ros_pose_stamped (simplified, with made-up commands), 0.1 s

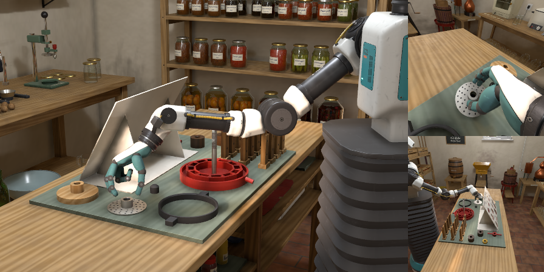R 685 -63 60, 0 47 -88, 100 0 0, 46, tips 15 16 124, 24 77 125, 6 77 125, -10 40 67, -21 39 60. Base. Camera 581 1350 639, -7 -95 -29, -100 7 0
pose: {position: {x: 0.6846, y: -0.0627, z: 0.0599}, orientation: {x: -0.686, y: -0.685, z: -0.172, w: 0.173}}
gripper: {position: 0.0461}
thumb: {thumb_x: 0.0152, thumb_y: 0.0163, thumb_z: 0.1241}
index: {index_x: 0.0236, index_y: 0.0773, index_z: 0.1253}
middle: {middle_x: 0.0060, middle_y: 0.0773, middle_z: 0.1252}
ring: {ring_x: -0.0099, ring_y: 0.0399, ring_z: 0.0666}
little: {little_x: -0.0208, little_y: 0.0391, little_z: 0.0596}
base: {forward: 0.0000, left: 0.0000, turn_left: 0.000}

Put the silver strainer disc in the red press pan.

pose: {position: {x: 0.6849, y: -0.0637, z: 0.0399}, orientation: {x: -0.687, y: -0.686, z: -0.169, w: 0.170}}
gripper: {position: 0.0377}
thumb: {thumb_x: 0.0152, thumb_y: 0.0223, thumb_z: 0.1241}
index: {index_x: 0.0236, index_y: 0.0713, index_z: 0.1253}
middle: {middle_x: 0.0060, middle_y: 0.0713, middle_z: 0.1252}
ring: {ring_x: -0.0100, ring_y: 0.0400, ring_z: 0.0667}
little: {little_x: -0.0204, little_y: 0.0391, little_z: 0.0594}
